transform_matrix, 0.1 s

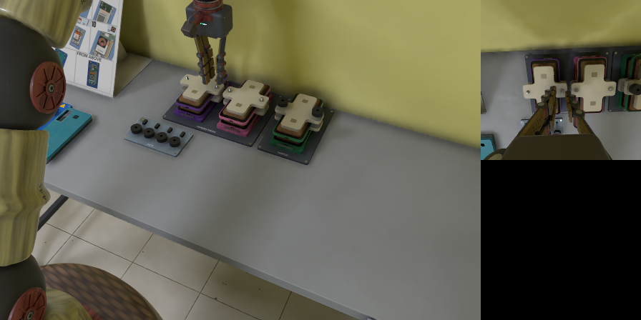R 715 217 98, 0 0 -100, 14 -99 0, 19. Base. Camera 23 -338 744, 56 39 -73, 56 -83 -2
matrix: 0.990 0.141 0.000 0.715 0.141 -0.990 -0.001 0.217 0.000 0.001 -1.000 0.098; gripper: 0.019
base: 0.000 0.000 0.000

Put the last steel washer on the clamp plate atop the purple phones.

matrix: 0.990 0.141 0.024 0.689 0.141 -0.990 0.004 0.240 0.024 0.000 -1.000 0.111
